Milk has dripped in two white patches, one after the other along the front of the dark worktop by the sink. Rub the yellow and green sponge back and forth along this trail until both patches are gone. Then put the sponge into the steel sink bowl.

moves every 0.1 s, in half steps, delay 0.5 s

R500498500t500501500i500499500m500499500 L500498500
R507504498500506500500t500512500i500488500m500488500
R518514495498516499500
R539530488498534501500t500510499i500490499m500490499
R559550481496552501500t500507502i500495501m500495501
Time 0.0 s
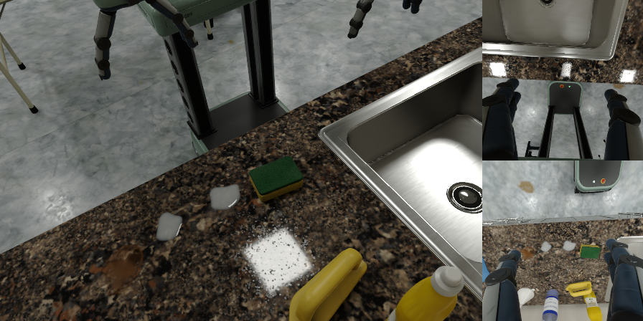C552 R453586375500600499588500548126t500425646i512574647m488574647e452535398 L561609419500600500413500452126t500575645i512426647m488426647e554555442

R575566475496568501500t500499500i500499500m500499500
R585576470494580500500t500499500
R592580467494586500500t500500498
R594582468491588502500t500512501i500490501m500490501
R596582468491588502500t500502500i500499500m500499500
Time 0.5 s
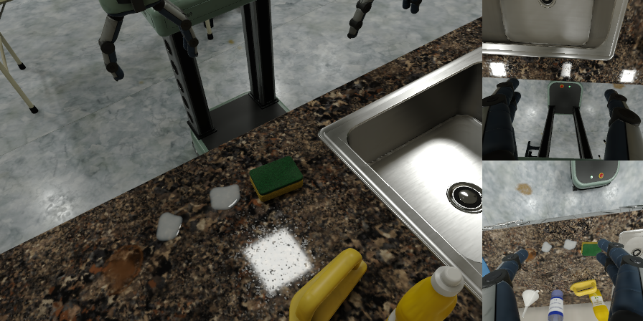C552 R457589373500600499593501538105t500438646i512560647m488560647e454537397 L561609419500600500413500452126t500575645i512426647m488426647e554555442

R596584468492588500500t500498499i500502499m500502499
R594584468492588500500t500495499i500505499m500505499
R592586467492588500500
R588590468494588500500t500499500
R583596471494588500500
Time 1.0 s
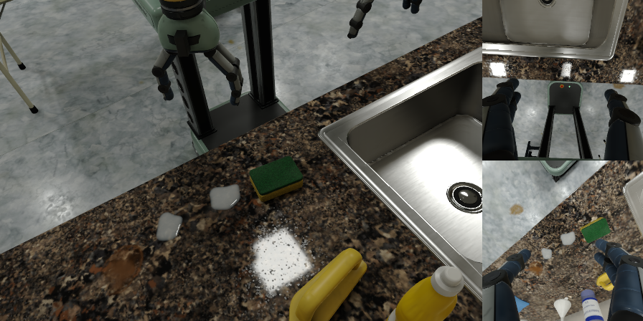C552 R474604367497600495598502483095t500444646i512556648m488556648e470550394 L561609419500600500413500452126t500575645i512426647m488426647e554555442

R569596475494580500500
R552592483494570500500
R534576491494550500500
R518558495
R507536498498512499500
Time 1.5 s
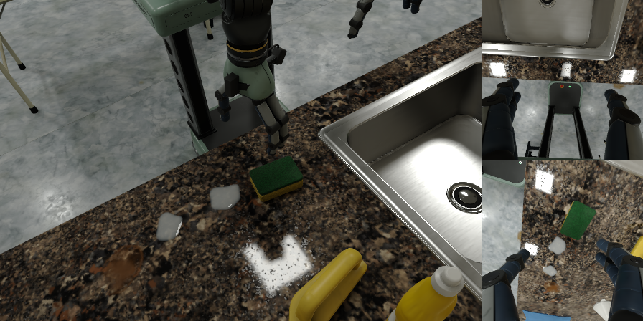C552 R493622360492599494570501429103t500439646i512560647m488560647e488564388 L561609419500600500413500452126t500575645i512426647m488426647e554555442

hold
hold
hold
hold
hold
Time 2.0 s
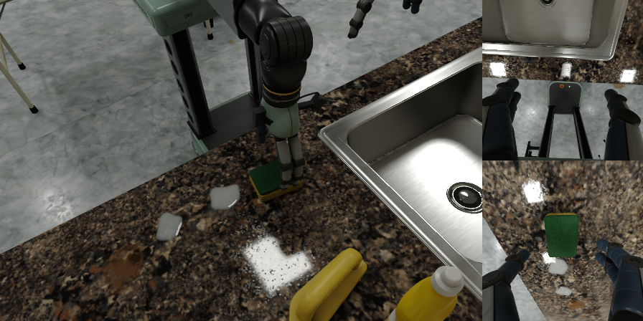C552 R502639357489599494538498407103t500439646i512560647m488560647e499579384 L561609419500600500413500452126t500575645i512426647m488426647e554555442

hold
hold
R502496501
hold
hold
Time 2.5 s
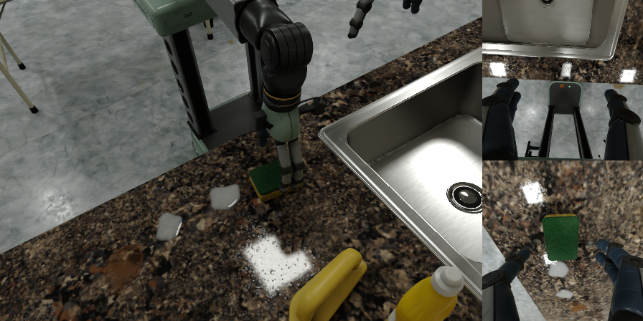C552 R502641357489599494537498407103t500439646i512560647m488560647e499581384 L561609419500600500413500452126t500575645i512426647m488426647e554555442

R499498502
hold
hold
R499506502t500508500i500493500m500493500
R499518502500502500500t500513500i500488500m500488500
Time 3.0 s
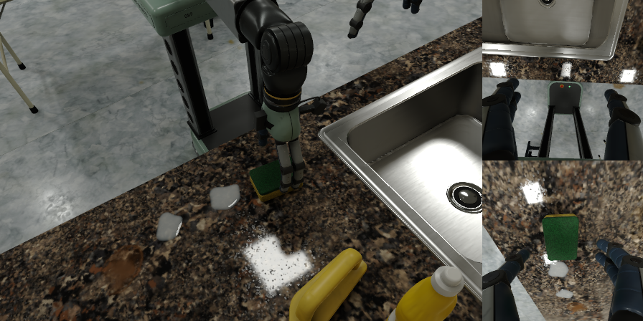C552 R502640357489599494537498407103t500439646i512560647m488560647e499581384 L561609419500600500413500452126t500575645i512426647m488426647e554555442

R499534504i500488500m500488500
R499548504i500488500m500488500
R499550504500502500500t500503500i500488500m500488500
R501546504t500504500i500488500m500488500
R501534502t500507500i500495500m500495500
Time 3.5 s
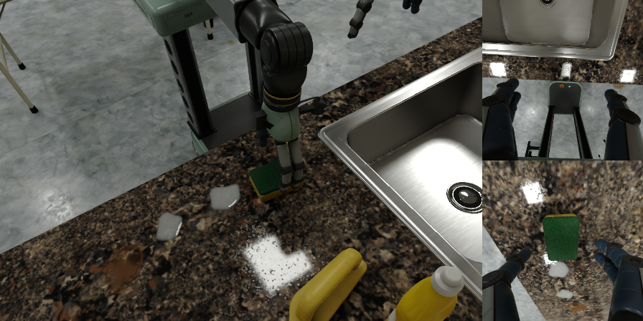C552 R502641357489599494537498407096t500443646i512556647m488556647e499581384 L561609419500600500413500452126t500575645i512426647m488426647e554555442

R501524502t500509500i500495500m500495500
R499514502t500509500i500496500
Rt500501500i500497500
Rt500504499i500493499m500493499
Rt500507499i500490499m500490499
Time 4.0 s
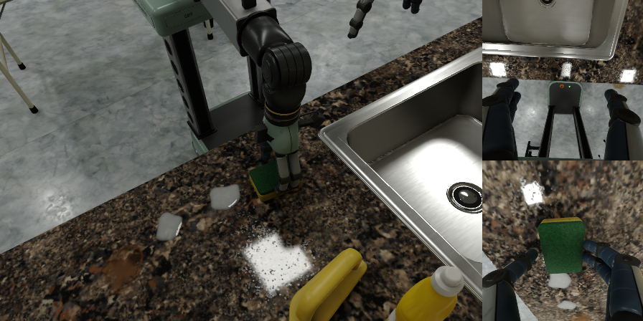C552 R502650358489599494535498406067t500454646i512538647m488538647e499589384 L561609419500600500413500452126t500575645i512426647m488426647e554555442

Rt500508499
Rt500508499i500491499m500492499
Rt500507499m500492499
Rt500505500i500494500m500494500
Rt500503500i500496500m500496500
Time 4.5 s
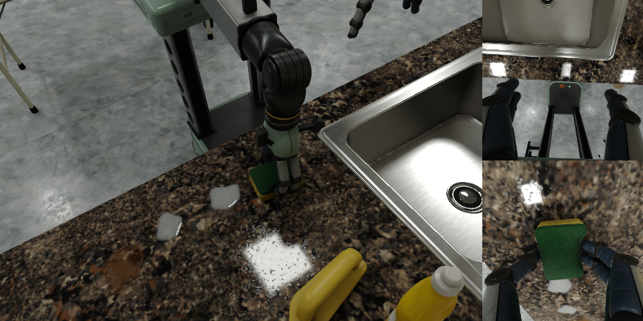C552 R502652358489599494535498406056t500461645i512535646m488535646e499591385 L561609419500600500413500452126t500575645i512426647m488426647e554555442

Rt500502500
Rt500501500i500497500m500497500
hold
R488502497t500501499i500498500m500498500
R470506490502496501500
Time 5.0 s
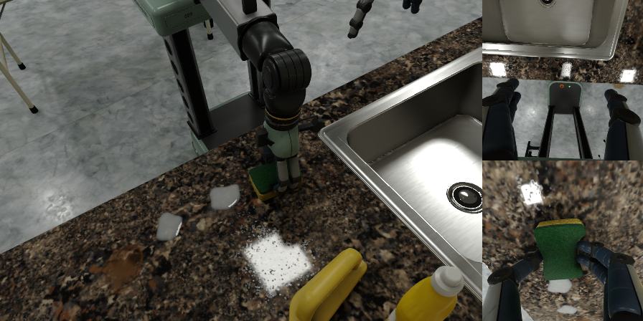C552 R502652358489599494535498406046t500466645i512530646m488529646e499591385 L561609419500600500413500452126t500575645i512426647m488426647e554555442

R443508480502494501500t500501500
R421510472500494500500
R403510467500494500500
R388508461500494500500
R382506455499492502500
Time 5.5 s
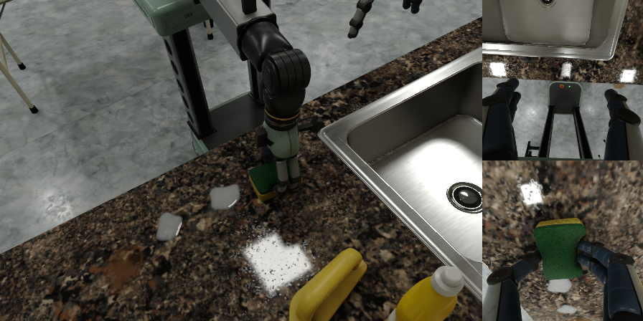C552 R501652357490599494535498407049t500464645i512530646m488530646e498591385 L561609419500600500413500452126t500575645i512426647m488426647e554555442

R378504448499492502500
R377504441501492502500
R378502439502492501500
R384502441
R391502443500494500500
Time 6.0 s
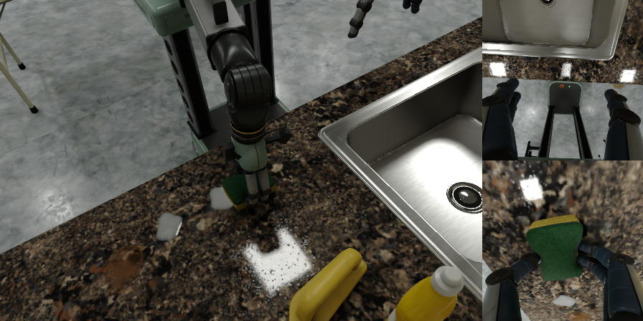C552 R485653351490599493540498408051t500462646i512530646m488529646e486592380 L561609419500600500413500452126t500575645i512426647m488426647e554555442

R404504451499494502500
R415504456
R447504473
R492502498
R541502524
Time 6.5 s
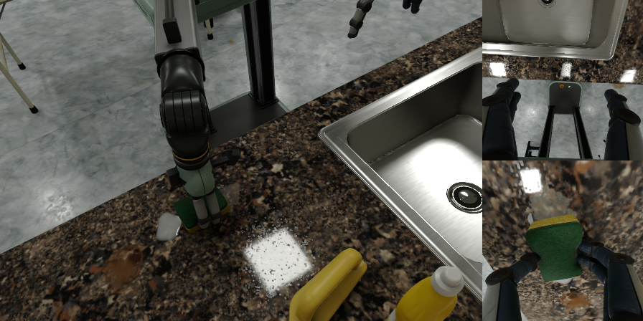C552 R462653340491599493545498411051t500462646i512530646m488529646e466592370 L561609419500600500413500452126t500575645i512426647m488426647e554555442

R578502542
R601502557
R608502567
R603502572
R589502568
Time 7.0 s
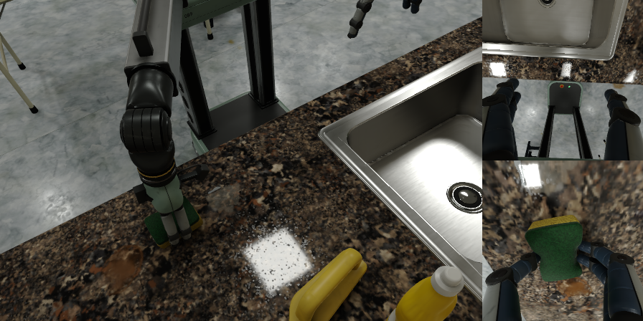C552 R451653334490599493547498412051t500462646i512530646m488529646e455592363 L561609419500600500413500452126t500575645i512426647m488426647e554555442

R555502550
R504502524i500498500
R454502495
R413502476m500498500
R390502461
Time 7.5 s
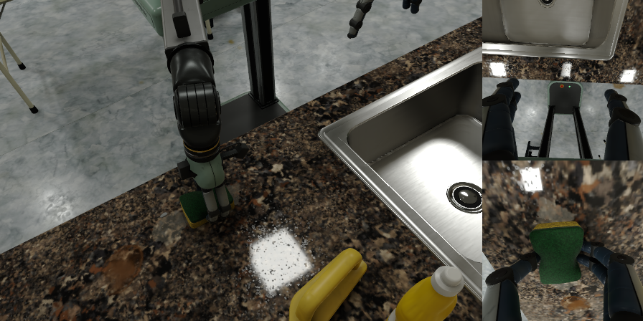C552 R469653346489599492547498412051t500462646i512530646m488530646e470592374 L561609419500600500413500452126t500575645i512426647m488426647e554555442

R383502451
R388502446
R400502450
R433502465
R476502489
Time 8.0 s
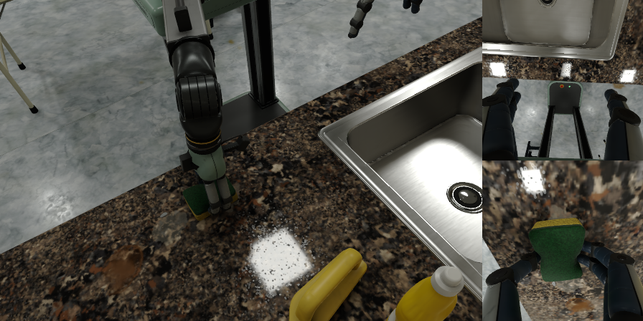C552 R466653348490599493547498412051t500462646i512531646m488530646e470592378 L561609419500600500413500452126t500575645i512426647m488426647e554555442

R527502516
R567502537
R596502551
R614502560
R620502562
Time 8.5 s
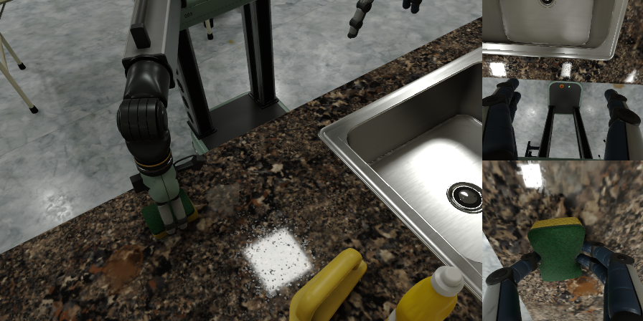C552 R448653339490599493547498412051t500462646i512531646m488530646e453592369 L561609419500600500413500452126t500575645i512426647m488426647e554555442

R621502565
R621502565 L507500504
R621502565 L517500507
R622498563 L536500514
R623492557 L558500524
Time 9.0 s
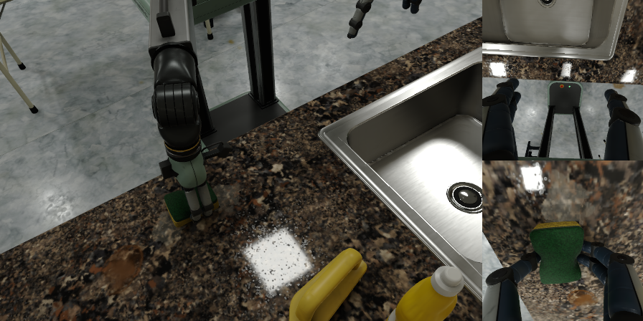C552 R462653347490599492546498411051t500462646i512531646m488530646e463592375 L561609419500600500412500452126t500575645i512426647m488426647e554555442

R625480549 L580500534
R626468539 L595502541
R624456530 L597502541
R620448523 L587502537
R614446517 L569500529
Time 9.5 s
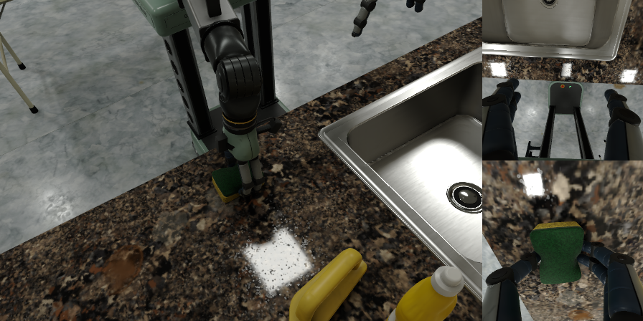C552 R486653359489599492547498412051t500462646i512531646m488530646e483592387 L564609421500600500412500452126t500575645i512426647m488426647e556555443

R604448514 L550500522
R586456511 L531500515
R564466509
R540476505
hold
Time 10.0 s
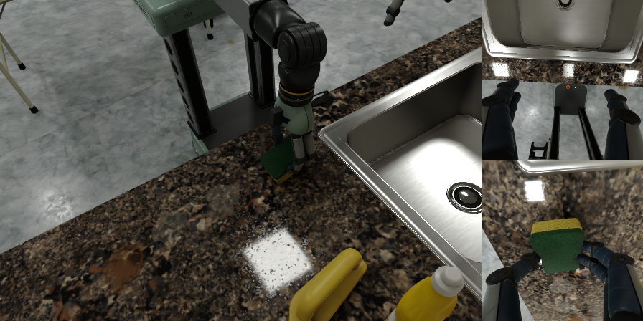C552 R511646366489599493547498412052t500462646i512531647m488530646e504587393 L582610428500600500413500452126t500575645i512426647m488426647e570556449

R508494500
R504498501
hold
hold
hold
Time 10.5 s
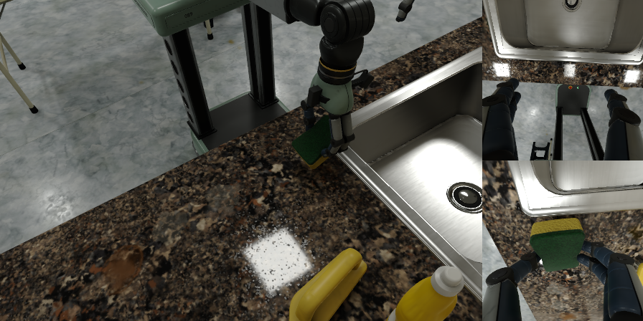C552 R525639368490599493547498411052t500462646i512531647m488530646e518580394 L587610431500600500412500452126t500575645i512426647m488426647e576556452

hold
L500496500
hold
hold
hold
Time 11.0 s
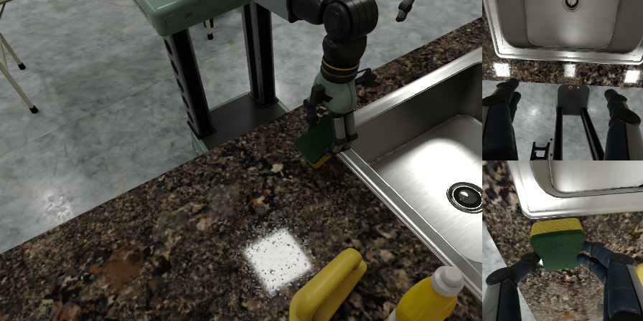C552 R526639368490599493547498412051t500462646i512531647m488530646e519580394 L587610431500600500413500452126t500575645i512426647m488426647e576556452

R514496502496496499500 L509498507
R531496502494488498500 L517500513
R560494502488478499500 L532502521
R582492502484470498500 L541502526
R601492503478464498500 L539502523
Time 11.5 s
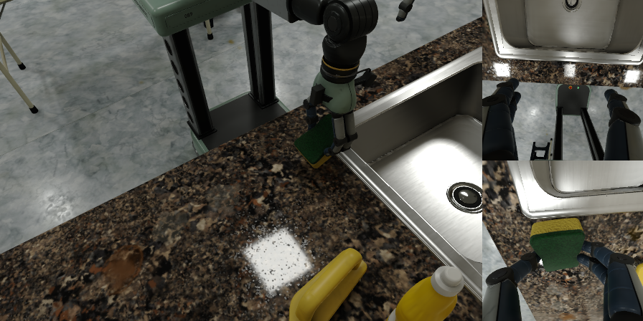C552 R526639368490599493547498412051t500462646i512531647m488530646e519580394 L587610430500600500413500452126t500575645i512426647m488426647e576556451

R611492504476460497500 L530500519
R615492505476458497500 L518500511
R615496505476458496500
R613506504476458496500
R609522505476458496500
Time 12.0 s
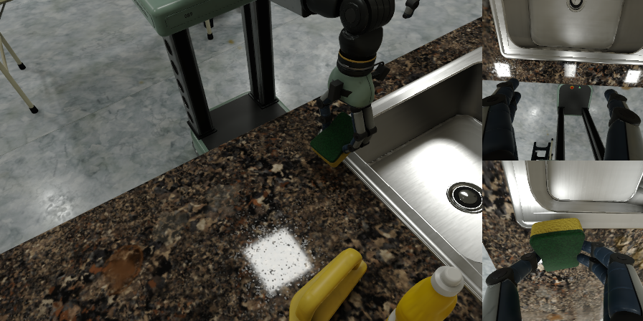C552 R536638368492599485557492418051t500462646i512531647m488530646e525579397 L592610434500600500413500452126t500575645i512426647m488426647e579556454

R596544504476458497500
R582568504476460497500
R559594504482470497500
R539612502488480497500
R518626501
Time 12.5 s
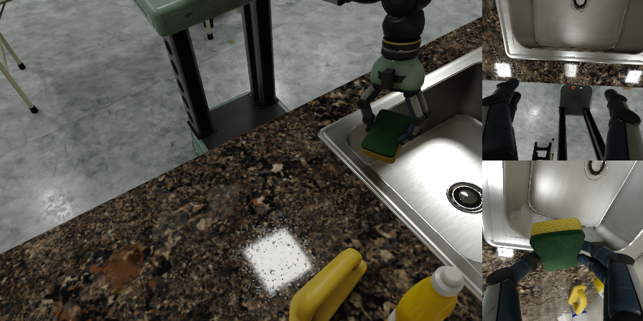C552 R559638368501595468578479440051t500462646i512531647m488530646e540581406 L596611435500600500413500452126t500575645i512426647m488426647e582556456

R508632502
R501630502498498499500
R499622502
R498610501
R498596501
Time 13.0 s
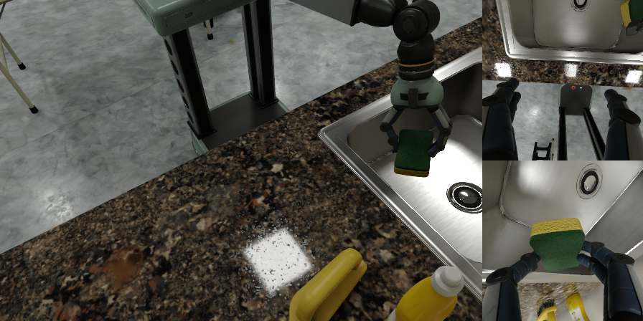C552 R574655369511590457588472462051t500462646i512531647m488530646e549596412 L596611436500600500413500452126t500575645i512426647m488426647e582556456

R498580499
R500564500
R500546500
R499530502
R499516502
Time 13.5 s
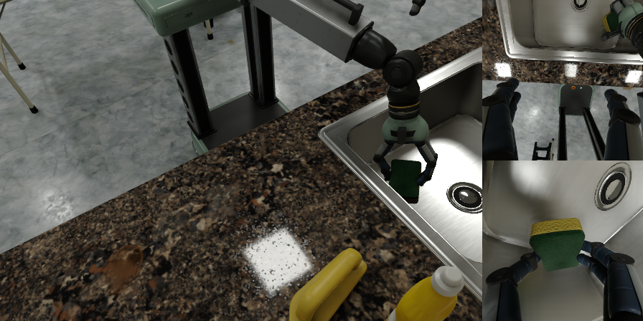C552 R574680369511589456589471464051t500462646i512531647m488530646e549618412 L596611435500600500413500452126t500575645i512426647m488426647e582556456

hold
hold
hold
hold
Rt500501500i500499500m500501500
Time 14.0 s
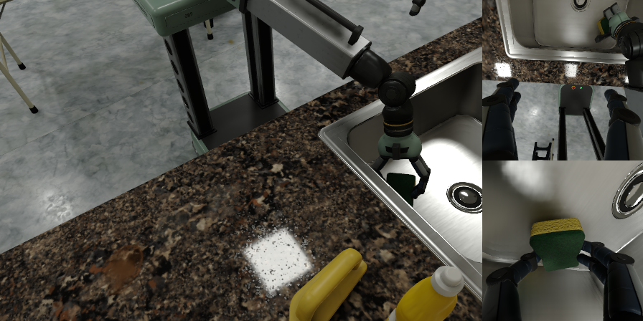C552 R574691369512589456589471464051t500462646i512531647m488530646e550630412 L596611435500600500413500452126t500575645i512426647m488426647e582556456

Rt500493500i500509501m500511501
Rt500485500i500520501m500521501
Rt500484500i500522500m500522500
Ri500516499
hold
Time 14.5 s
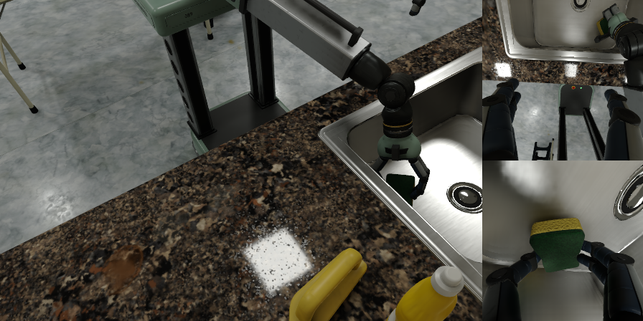C552 R574692369512589456589471464052t500462646i512531647m488530646e550631412 L596611435500600500413500452126t500575645i512426647m488426647e582556456

hold
hold
hold
hold
hold
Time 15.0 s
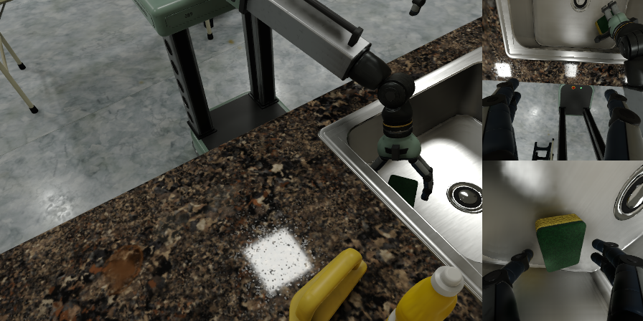C552 R574692369512589456589471464092t500445646i512554647m488554647e550630412 L596611435500600500413500452126t500575645i512426647m488426647e582556456

hold
R498492499
R498480499
R498456499
R500430500
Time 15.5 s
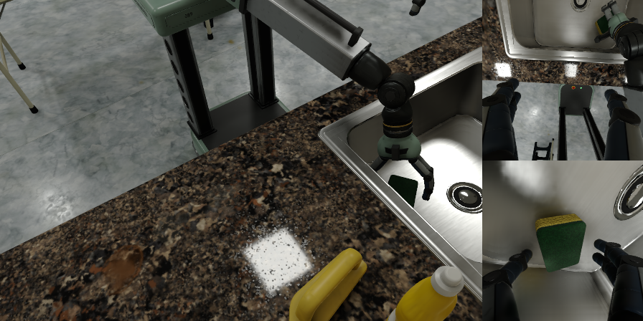C552 R574692369512589456589471464094t500444646i512556647m488555647e550630412 L596611435500600500413500452126t500575645i512426647m488426647e582556456

R500402500
R500384500
R500372500
R497366503
R491366510
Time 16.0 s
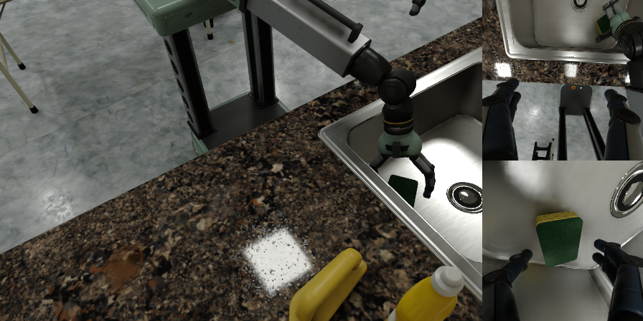C552 R574688369512589457589471464094t500444646i512556647m488555647e549628412 L596611435500600500413500452126t500575645i512426647m488426647e582556456

R483368518
R476374527
R470382533
R470400533
R474422526
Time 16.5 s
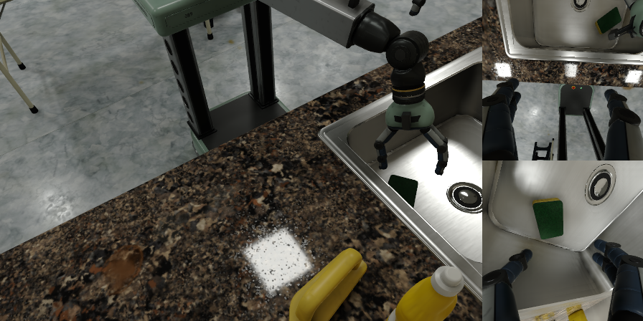C552 R574664369512589456589471464094t500444646i512556647m488555647e549609413 L596611435500600500413500452126t500575645i512426647m488426647e582556456

R483450518
R491472510
hold
hold
hold
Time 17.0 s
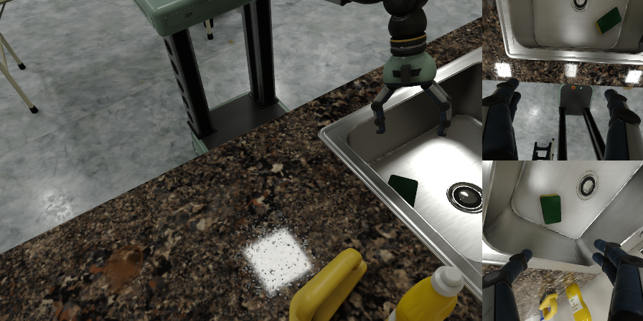C552 R569641375512589456589471464094t500444646i512556647m488555647e544588418 L596611436500600500413500452126t500575645i512426647m488426647e582556456

hold
hold
hold
hold
hold
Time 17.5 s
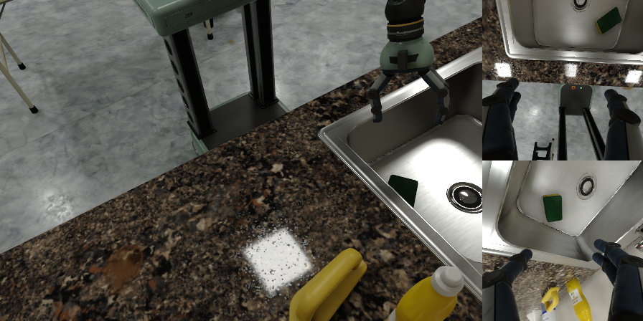C552 R567636376512589457589471464094t500444646i512556647m488555647e542583420 L596611436500600500413500452126t500575645i512426647m488426647e582556456

hold
hold
hold
hold
hold
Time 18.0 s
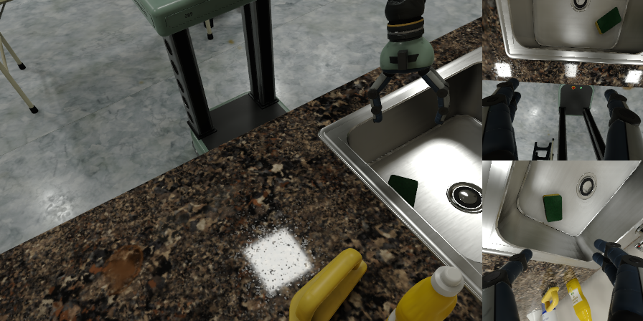C552 R567636376512589456589471464094t500444646i512556647m488555647e542583420 L596611435500600500413500452126t500575645i512426647m488426647e582556456

hold
hold
hold
hold
hold
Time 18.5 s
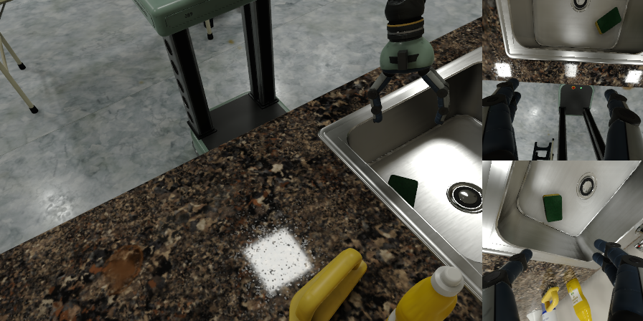C552 R567636376512589456589471464094t500444646i512556647m488555647e542583420 L596611436500600500413500452126t500575645i512426647m488426647e582556456

hold
hold
hold
hold
hold
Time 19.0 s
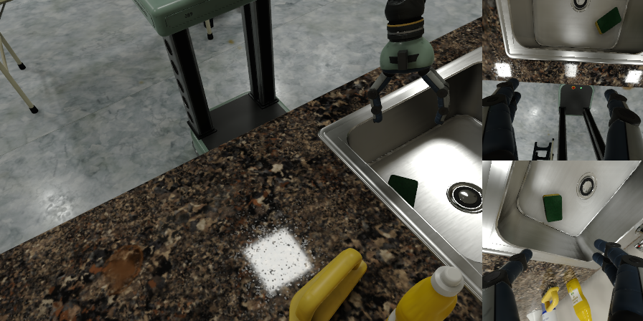C552 R567636376512589456589471464094t500444646i512556647m488555647e542583420 L596611436500600500413500452126t500575645i512426647m488426647e582556456

done
